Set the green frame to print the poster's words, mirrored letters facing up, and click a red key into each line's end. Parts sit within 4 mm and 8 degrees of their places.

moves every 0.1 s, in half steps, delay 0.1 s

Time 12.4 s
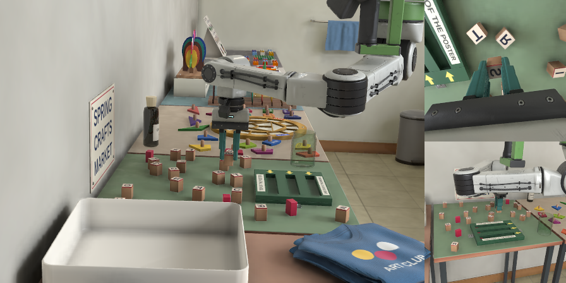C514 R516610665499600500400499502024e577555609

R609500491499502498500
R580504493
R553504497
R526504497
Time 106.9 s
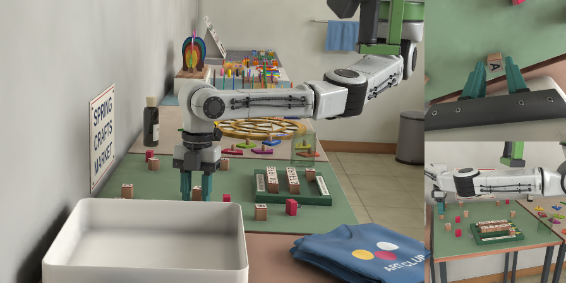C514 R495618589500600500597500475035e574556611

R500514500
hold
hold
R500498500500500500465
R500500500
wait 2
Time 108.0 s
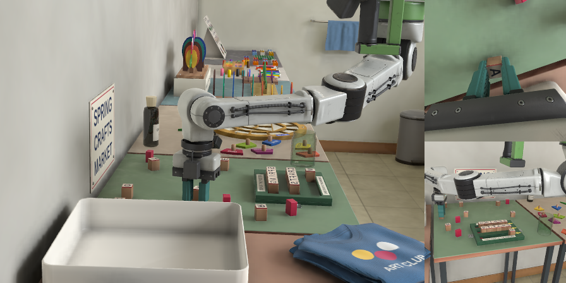C514 R495621588500600500597500475024e574558611

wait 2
R513474511500514500500e517482486
R528448526500530500500
R551440545500556500500
R570452567502582499500
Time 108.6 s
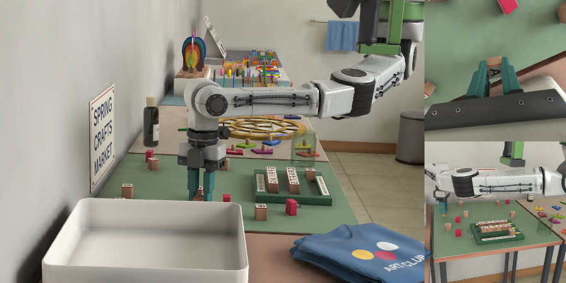C514 R498614592500600499592500460024e578555608

R586462579502598499500e585514468
R591470585501606497500e584518475
R594482586501608497500e579496478
R595490587501608497500e578486481
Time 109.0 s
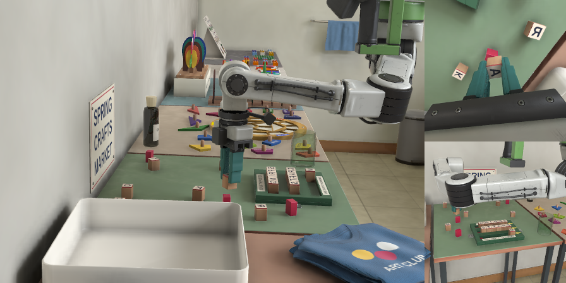C514 R516607609499600499543499410024e596556602

R596496589503608496500e572496486
R596498589504610498500e568500491
R595500587502610499500e561500495
R595502587502608499500e551498498
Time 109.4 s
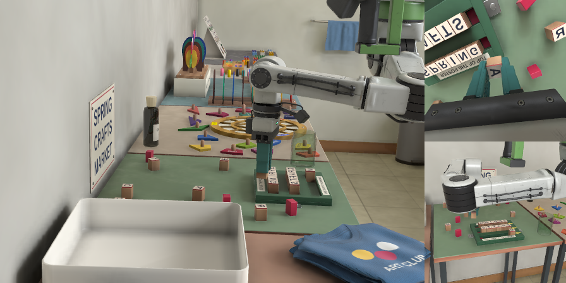C514 R536606627499600500466499406024e612554598

R593506588501608497500
R593510588501608497500
R588512584502604499500
R582514576502594499500e526502502
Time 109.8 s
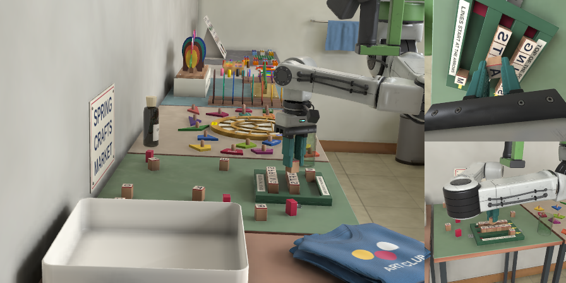C514 R555608645500600499410500457024e622555598

R560512556502570499500
R540508535500546500500
R518504517500522500500
hold
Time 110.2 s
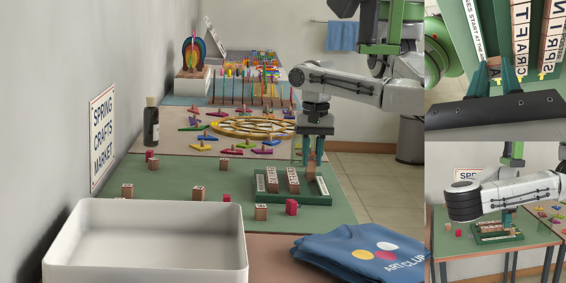C514 R567610656500600500400500501024e626555598

hold
hold
R498516501
R498534501
R500536500
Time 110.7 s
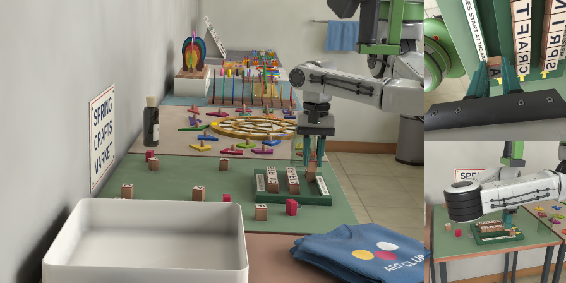C514 R567611656500600500400500502024e626556598

R502528499
R501522502
R500518504
R500510504
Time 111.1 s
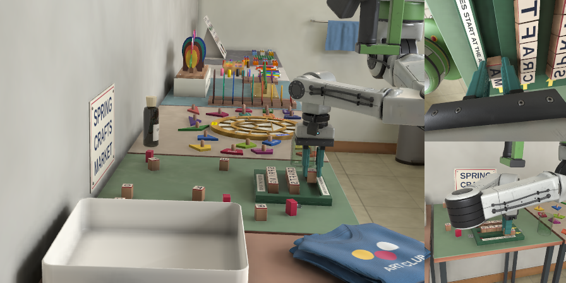C514 R567618656500600500400500502024e627560599

hold
hold
R500500500500500500511
hold
hold
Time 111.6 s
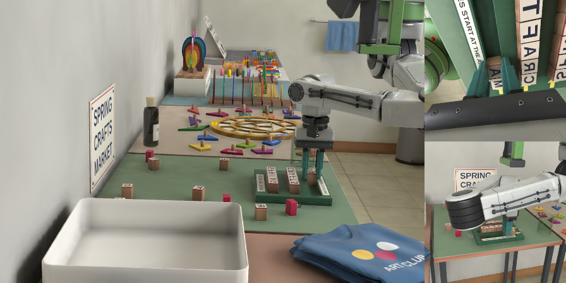C514 R567619657500600500400500502024e626561599

hold
hold
hold
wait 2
R500480500
